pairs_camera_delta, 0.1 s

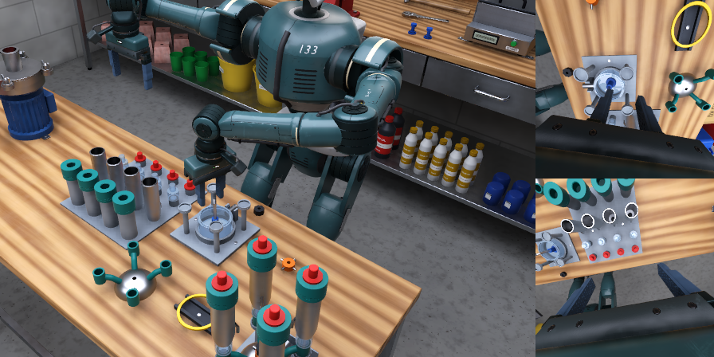R -357 -265 1353, -4 79 61, -81 -38 45, 110. L -135 42 1210, -7 76 64, -79 35 -50, 40. Base. Camera 949, 4 -79 -61

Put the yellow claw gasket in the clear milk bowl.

R: position x=+0 y=+0 z=+0 | L: position x=-3 y=+41 z=-31 rotation rx=+1.7 ry=-7.6 rz=-4.8 grip=+40
